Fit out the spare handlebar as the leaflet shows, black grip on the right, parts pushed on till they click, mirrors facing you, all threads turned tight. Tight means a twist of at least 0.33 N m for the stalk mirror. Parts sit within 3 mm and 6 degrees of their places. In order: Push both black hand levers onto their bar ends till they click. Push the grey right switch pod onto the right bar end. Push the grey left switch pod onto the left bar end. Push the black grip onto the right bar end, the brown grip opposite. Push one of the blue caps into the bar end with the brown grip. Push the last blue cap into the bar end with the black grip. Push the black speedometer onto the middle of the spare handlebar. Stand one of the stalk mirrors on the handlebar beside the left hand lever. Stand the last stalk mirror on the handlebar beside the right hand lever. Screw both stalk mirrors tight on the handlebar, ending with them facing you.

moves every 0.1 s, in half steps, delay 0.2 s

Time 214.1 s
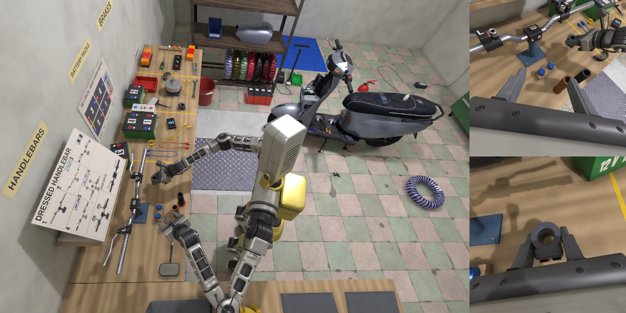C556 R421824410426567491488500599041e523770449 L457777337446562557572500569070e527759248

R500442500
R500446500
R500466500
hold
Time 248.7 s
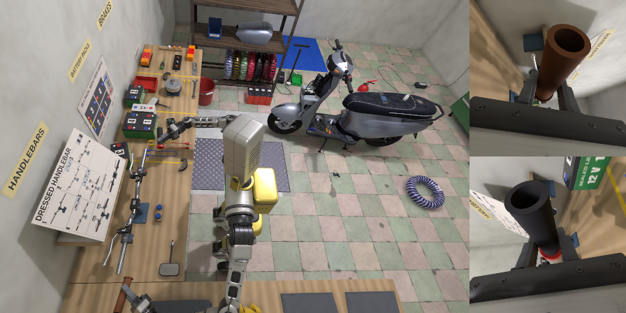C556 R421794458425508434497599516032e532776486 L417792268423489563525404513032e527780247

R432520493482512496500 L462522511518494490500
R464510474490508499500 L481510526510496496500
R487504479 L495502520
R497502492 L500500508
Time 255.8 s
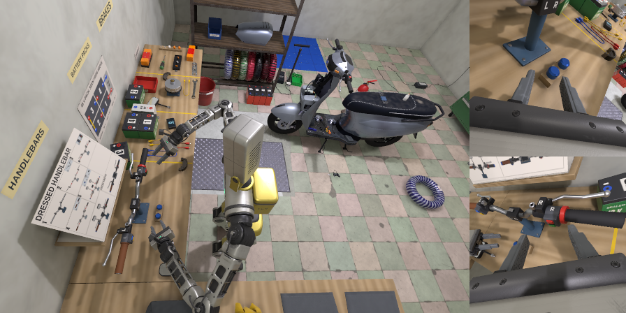C556 R431779419434558451449514585070e521749493 L439819345457549576583487555043e506770250

R506490497517494505500 L506510517482506507500
hold
L500500500
R500502500500500500500
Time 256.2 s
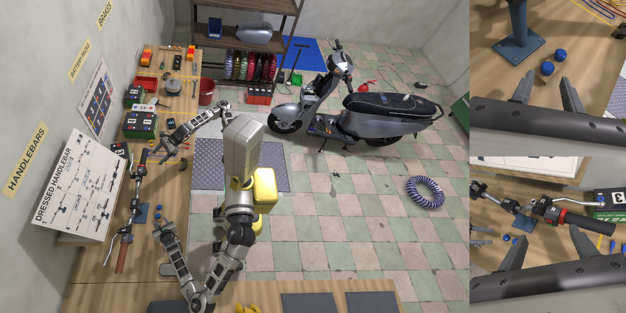C556 R432777418434562457445500583070e519750493 L441822349458558570586500551043e503772252

hold
R500500500
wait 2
L492512514
L482524530
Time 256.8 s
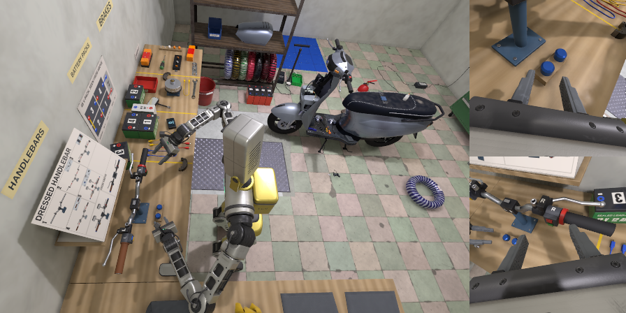C556 R432777418434562457445500583070e519750493 L441822349458558570586500551043e503773252

L480526536
L481524532
L484524529
L485522524
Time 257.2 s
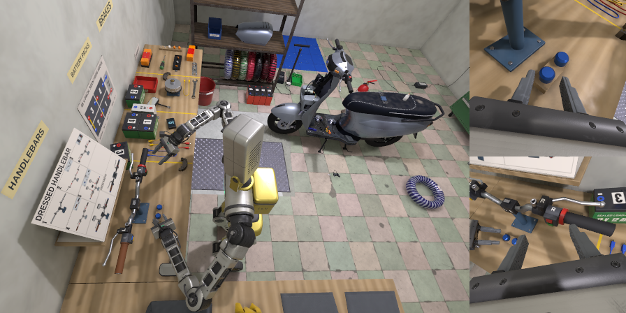C556 R432777418434562457445500583070e519750493 L437827356458558570586500551043e499778259

L492512514
L499504504
hold
hold
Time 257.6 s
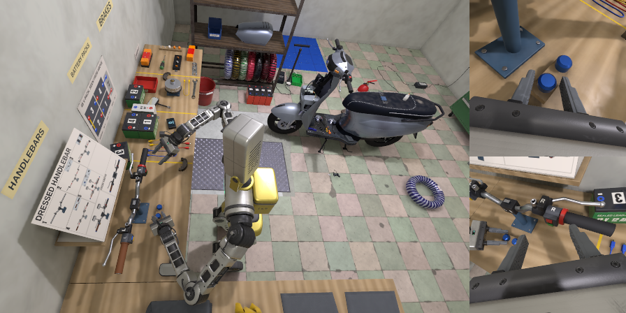C556 R432777418434562457445500583070e519750493 L435830359458558570586500551043e497781263

L499500501501500501460
L500500500501500501460
L500500500500500500462
hold
L500496500
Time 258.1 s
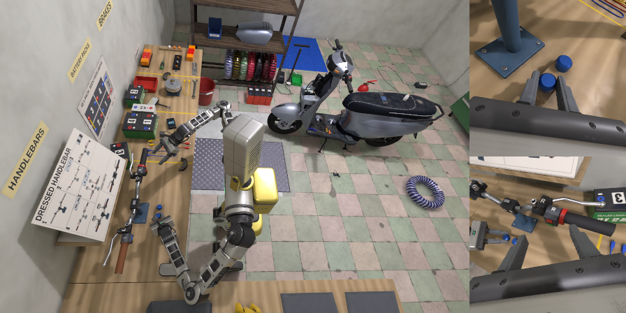C556 R432777418434562457445500583070e519750493 L435830359458557571586500551028e497781263

L500484500
L499470499
L499464499
L500466500
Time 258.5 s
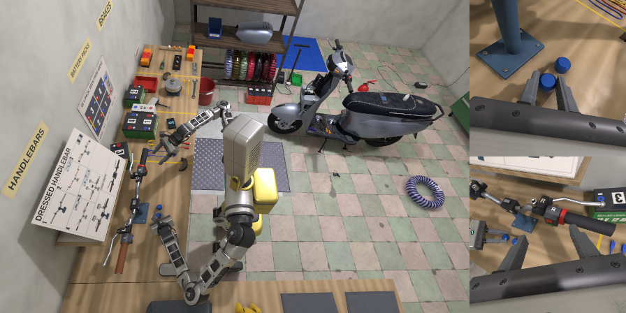C556 R432777418434562457445500583070e519750493 L435827359458557571586500551028e497780262

L500480500
L500492500
hold
hold
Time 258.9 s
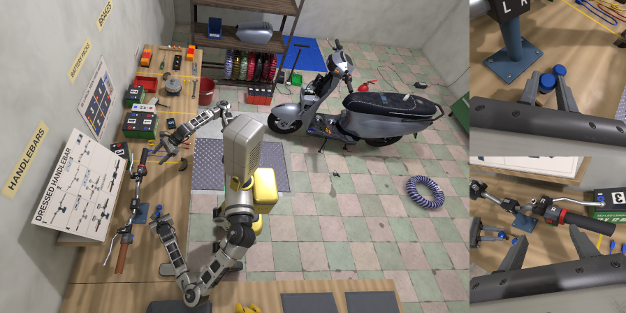C556 R432777418434562457445500583070e519750493 L435822359458557570586500551028e497778261

R504514487500496500497 L497496469511494494500
R505528474500492500495 L493490438522488488500e522460454
R506534467499490501500 L493488429524486487500
R506536470499490501500 L492490434522486488500e529470464
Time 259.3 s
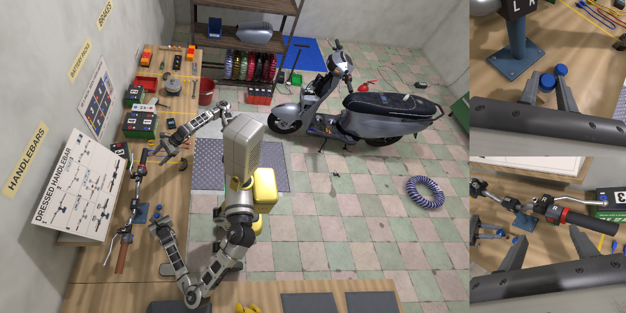C556 R432780416436562455442500582065e518752492 L435821353457553573583492555028e500774256

R508538469499488501496 L490490435524486487500e548502474
R509542462499486501500 L490488427528486485500e565524479
R509546456499486501497 L491486420531486485500e569528483
R510550457500486500500 L490484415531484485500e563522486
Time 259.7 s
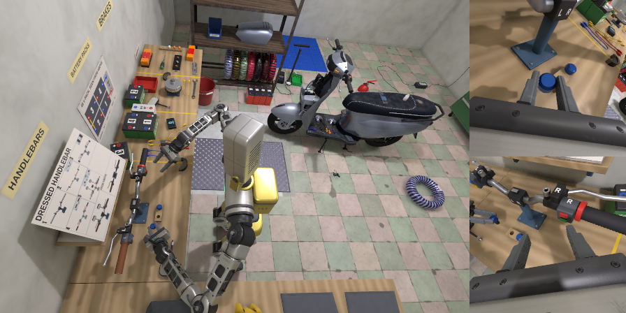C556 R434788408439560448435500576061e516757490 L433819337454544577575473560028e510773249

R509550459499484499497 L490486418529482484500e554516490
R509548459499484501500 L490486418529482484500e544510492
R510548457499486501497 L488484417531484485500
R510550457499486501500 L487484415531484485500
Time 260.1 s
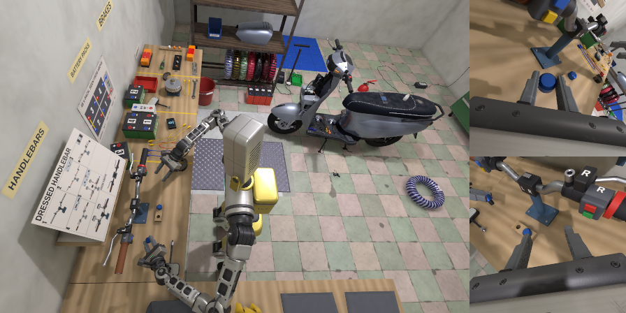C556 R436799399445560441427500568055e512765487 L430815319449532580563450560028e522776247

R509548459499486501496 L487486415529484484500
R510548457499484501500 L490486415529484484500
R510548457499484501497 L490486415529482484500
R510548460499486499500 L487488415529482484500
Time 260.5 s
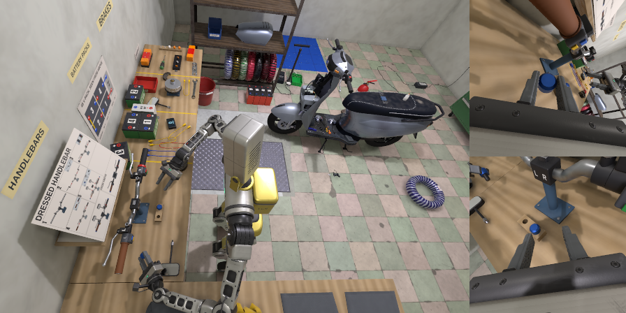C556 R438810389452558435419500559048e509773482 L428812300442520579549431553028e527777246

R509546462499488499500 L487486418531484485500
R508538466499488501500 L483484425529484487500
R507528476499490501500 L477482437531484488500
R504514490 L471478453532484489500
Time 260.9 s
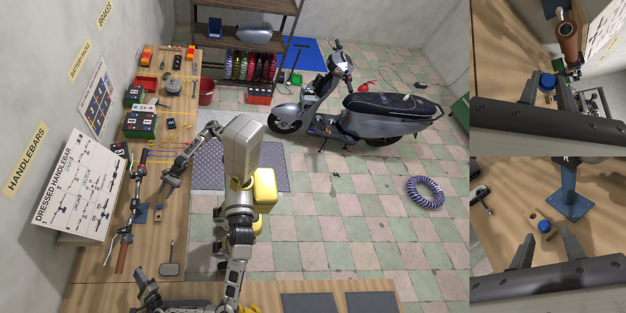C556 R440820380459557429414500551045e506779477 L425809281434509574533415541028e528777245

R501502499500500500497 L465474464531484491500
R500500500500500500497 L461470471532484492500
L459470477534484494500
L457472481534484494500
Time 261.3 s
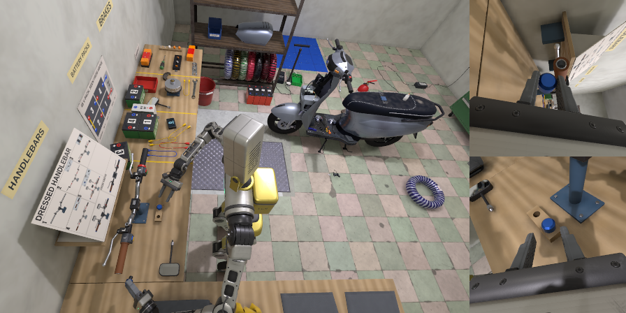C556 R441822379460557428413500549042e505780476 L418803272426497567523405521028e525779248

L462474488530486495500
L473482510521490495500
L485490524511494497500
hold
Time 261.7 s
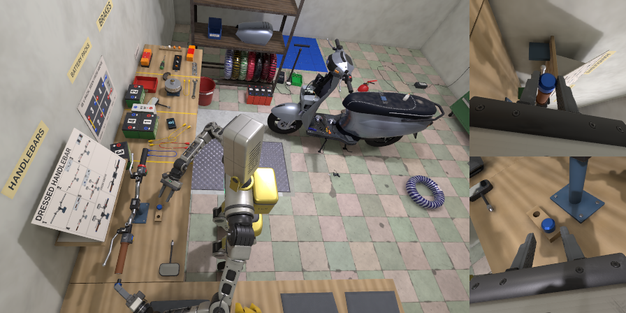C556 R441822379460557428413500549042e505780476 L410798271419486557518402502028e522783251

hold
L500500500500500500500
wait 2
L500500506
L500500511
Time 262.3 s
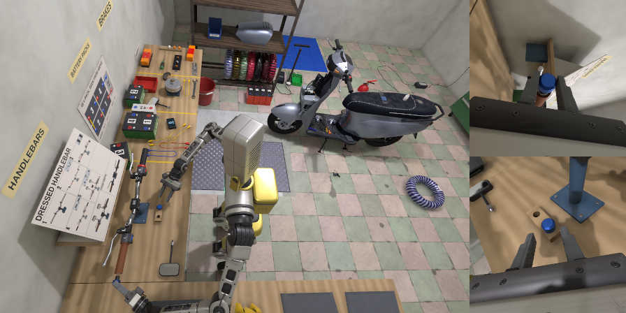C556 R441822379460557428413500549042e505780476 L409797273418486556517402501028e522783251

L500500517
L500500517
L502500513
L500500506
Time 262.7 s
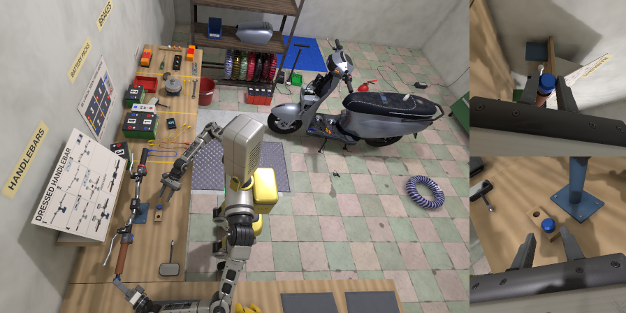C556 R441822379460557428413500549042e505780476 L409797276418486556517402501028e523784251

hold
hold
R488518478
R478534457
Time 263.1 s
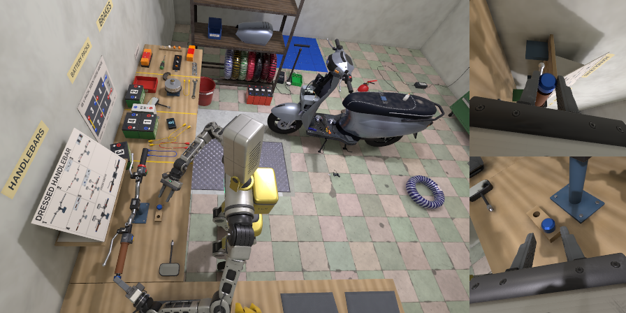C556 R441822379460557428413500549042e505780476 L409798277418486556517402501028e523784252

R474538452 L500500503
R477532461
R487518479
hold
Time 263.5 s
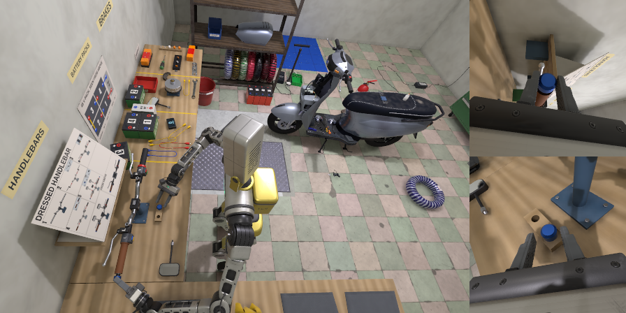C556 R436829371460557428413500549042e500787466 L409798277418486556517402501028e523784252

R500500500 L500498503
R501500499500500500460
R500500500500500500460
R500500500500500500467
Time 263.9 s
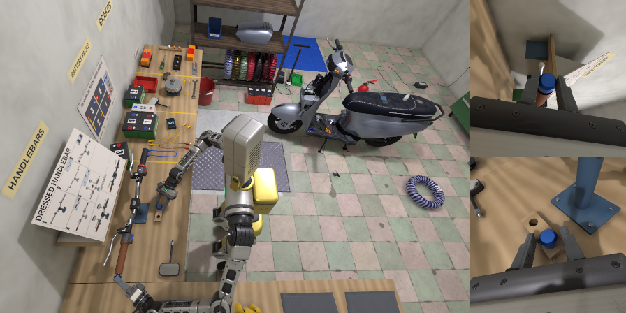C556 R435830369460557428413500549042e500787465 L409797277418486556517402501028e523784252

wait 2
L501500501
L500500503
hold
R500496500 L500500503
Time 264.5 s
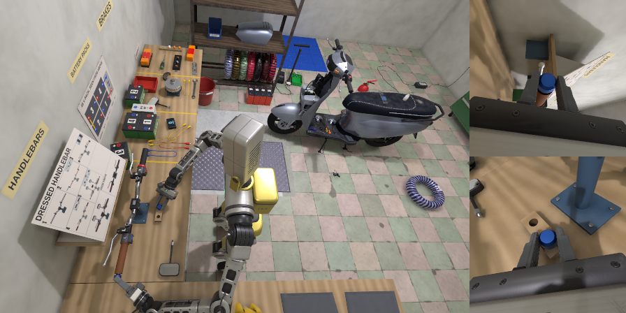C556 R435830369460557428413500549028e500787465 L409797278418486556517402501028e523784252

R500484500 L502500510
R500470500 L502500518500502500500
R500464500 L500498523
R501466501e492486509 L501498534500504500500
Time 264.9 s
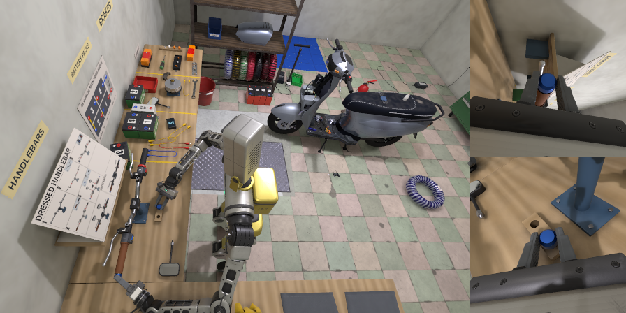C556 R435827369460557428413500549028e500787466 L409798279418486556517402501028e523785252

R500480503 L502498541
R500494506 L501498548500508500500
L501498548
R500500506 L501498545
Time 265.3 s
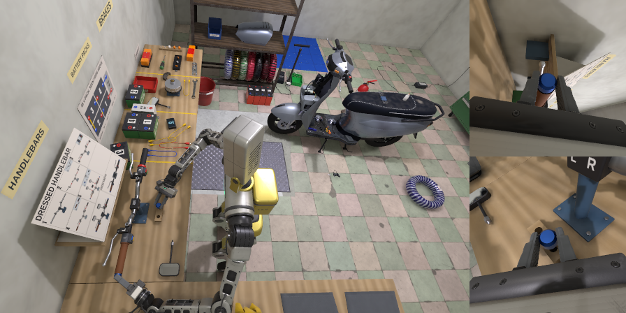C556 R435822368460558429413500549028e498785467 L409798279417486554517401501028e524785252

R499500507500502500500 L501498534
L502498521500508503500
R500500503 L500498511
R500500497 L500498503500504500500
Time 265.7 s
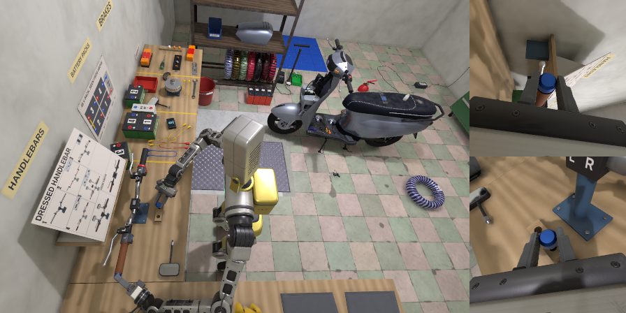C556 R435822369459558429413500550028e499785468 L409798279417486555517401500028e524785252

L500498503
L500498503
R500500500500498500500 L501498501
hold
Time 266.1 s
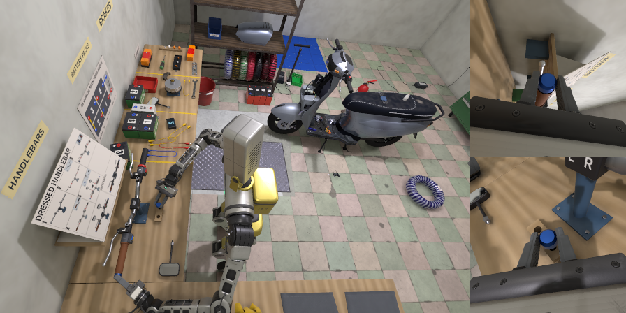C556 R435822369459558429413500550028e499785467 L409798279418486555517401500028e523785252

hold
R501500501 L501498501500502500520
hold
hold
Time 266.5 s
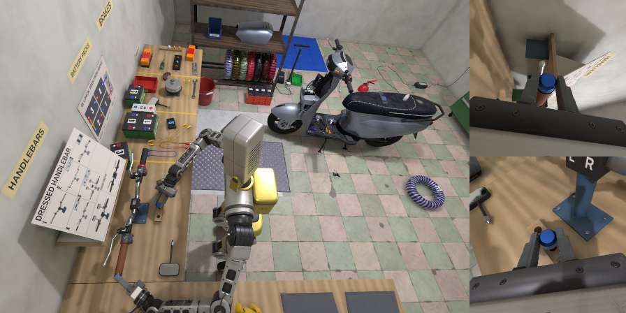C556 R435822369460558429413500549028e499785467 L409797279418486556517401500036e523785252

L499502499500500500500
R499498504499502499500 L504502496
R496484530487506493500 L525504483
R496468557477510486500 L549508469499500501500
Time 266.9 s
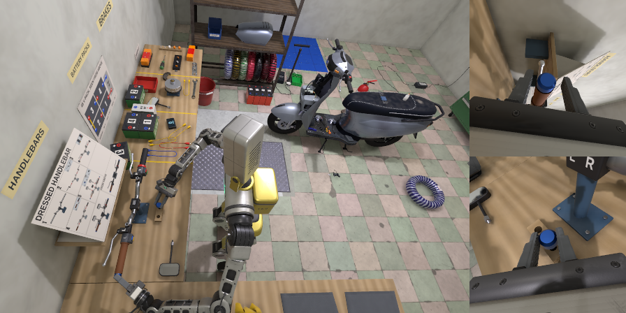C556 R435822369460557429413500549028e499785467 L409797279418486556517402500048e524785252

R497460572474514484500 L553504476489502503500e542472474
R494456575471516484500 L544496492477506503503e533462471
R493458577470514482500 L531488511472508503500
R492456578470514482500 L519484524468508505500
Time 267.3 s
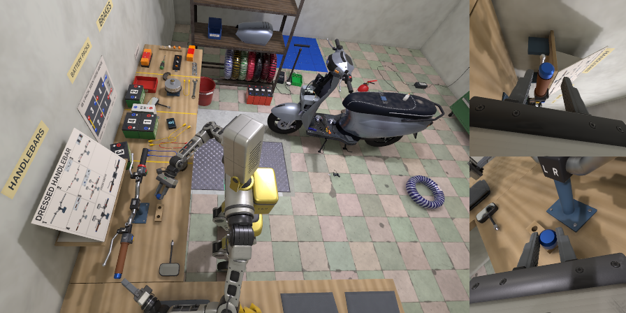C556 R434814384459548423419520556028e506776479 L420798274420490559519402508051e532780247

R495458578470516482500 L512484528465506505500
R495458578470516482500 L511484529465506505504
R495456578468514481500 L512484528465508505500
R493456577468514481500 L512484528465508505500
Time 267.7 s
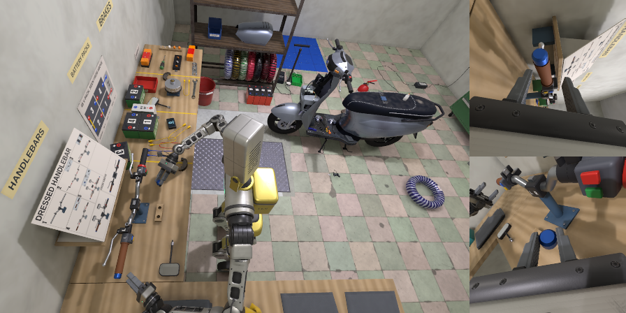C556 R433805401455536418430543557028e516771486 L423794280423503564523408532055e534771242

R492458578470516482500 L512484528466508506500
R492458578470516482500 L513484527468508505504
R493456579470514482500 L512482525466508504500
R493456579469514484500 L510482527465508505500
